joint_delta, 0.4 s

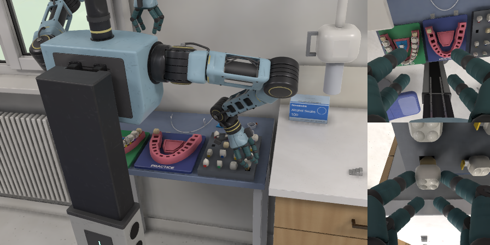R joints 70 77 -123 129 -146 78 -115, 272 -384 71, 6 -44 -90, 99 12 0, 25, tips 18 -21 131, 19 20 131, -19 14 130, -19 -14 130. L joints 116 25 -86 91 -66 104 -20, 432 60 480, 0 0 -100, 0 -100 0, 50, tips 19 33 131, 19 -33 131, -19 -33 131, -19 33 131. Torso joints 854. Base. Camera -851 -679 913, 78 38 -50, 40 -91 -8

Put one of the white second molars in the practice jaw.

R520345605513705659709483t500515495i500477491m500482492r500518492 L499500499498499500497501t500500500i500499500m500499500r500500500 B500500500
